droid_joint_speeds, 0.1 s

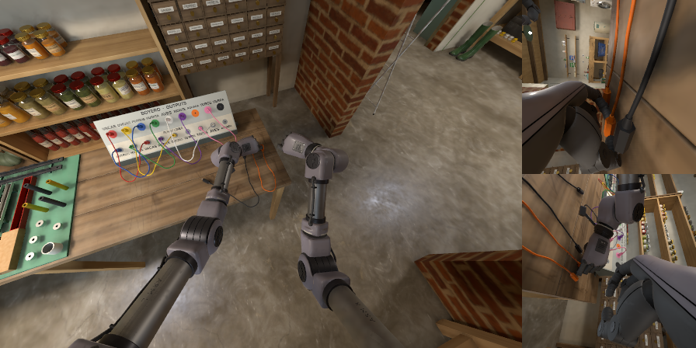R joints 24 -10 101 26 -72 -89, 652 -119 963, 75 -4 -66, 18 97 14, 7, tips 16 31 109, 22 62 109, 5 43 74, -11 40 66, -27 38 60. L joints 43 -11 44 42 -41 -114, 749 48 825, 75 0 -67, -12 98 -14, 12, tips 15 -27 108, 23 -65 110, 5 -43 74, -11 -40 66, -27 -37 60. Torso joints 445. Base. Head 0 63. Camera 223 0 1538, 46 0 -89, 0 -100 0

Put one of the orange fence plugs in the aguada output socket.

[0.00, 0.00, 0.00, 0.00, 0.00, 0.00, 0.93, 0.000, 0.000, 0.000, 0.000, 0.000, 0.000, 0.000, 0.000, 0.000, 0.000, 0.000, 0.000, 0.000, 0.000, 0.000, 0.00, -0.01, 0.00, -0.01, 0.00, 0.01, 0.88, 0.000, -0.014, 0.000, 0.001, 0.020, -0.002, 0.000, 0.000, 0.000, 0.000, 0.000, 0.000, 0.000, 0.000, 0.000, 0.000, 0.000, 0.000, 0.00, 0.00, 0.00]
